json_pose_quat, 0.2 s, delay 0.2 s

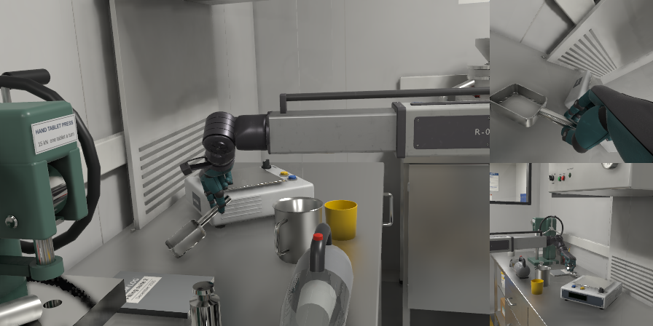R 551 -563 952, -20 -3 -98, -13 -99 6, 13, tips 15 33 122, 24 61 123, 6 60 123, -8 28 65, -17 31 56. Camera 1062 494 1315, -48 -85 -22, -86 50 -6
{"arm": {"position": [0.551, -0.563, 0.952], "rotation": [0.024, 0.992, -0.069, -0.101], "gripper": 0.013, "thumb": [0.015, 0.033, 0.122], "index": [0.024, 0.061, 0.123], "middle": [0.006, 0.060, 0.123], "ring": [-0.008, 0.028, 0.065], "little": [-0.017, 0.031, 0.056]}}

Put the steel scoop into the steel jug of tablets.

{"arm": {"position": [0.552, -0.564, 0.987], "rotation": [0.010, 0.975, -0.060, -0.216], "gripper": 0.000, "thumb": [0.016, 0.043, 0.118], "index": [0.022, 0.057, 0.122], "middle": [0.006, 0.055, 0.121], "ring": [-0.008, 0.028, 0.064], "little": [-0.017, 0.031, 0.057]}}
